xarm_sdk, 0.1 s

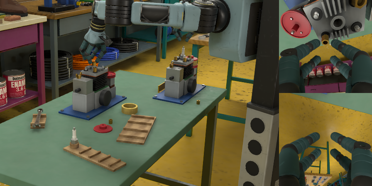R 547 -247 220, 16 -25 -96, 84 54 0, 19, tips 19 -18 131, 19 17 131, -19 17 131, -19 -17 131. L 574 307 191, 29 0 -96, 1 100 0, 19, tips 19 17 131, 19 -17 131, -19 -17 131, -19 17 131. Base. Camera -837 1414 648, 67 -67 -32, -69 -72 3
right.set_servo_cartesian([547.5, -246.6, 219.9, -179.8, 17.2, 122.6])
right.set_gripper_position(142)
right.move_thumb(18.6, -17.8, 131.0)
right.move_index(18.6, 17.1, 131.0)
right.move_middle(-18.6, 17.3, 130.7)
right.move_ring(-18.6, -16.9, 131.3)
left.set_servo_cartesian([574.0, 307.3, 190.5, 179.8, 16.6, 179.3])
left.set_gripper_position(142)
left.move_thumb(18.7, 17.5, 130.8)
left.move_index(18.6, -17.3, 131.2)
left.move_middle(-18.6, -17.0, 131.2)
left.move_ring(-18.6, 17.2, 131.1)
base.move(0.0, 0.0, 0.0)

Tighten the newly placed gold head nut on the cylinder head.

right.set_servo_cartesian([547.6, -246.7, 219.8, -179.9, 17.2, 122.6])
right.set_gripper_position(140)
right.move_index(18.6, 16.6, 131.0)
right.move_middle(-18.6, 17.4, 130.7)
right.move_ring(-18.6, -17.1, 131.3)
left.set_servo_cartesian([574.0, 309.3, 188.5, 179.9, 17.1, 188.0])
left.set_gripper_position(139)
left.move_index(18.6, -17.4, 131.2)
left.move_middle(-18.6, -17.2, 130.5)
left.move_ring(-18.6, 17.4, 131.2)
base.move(-0.1, 0.0, 0.0)
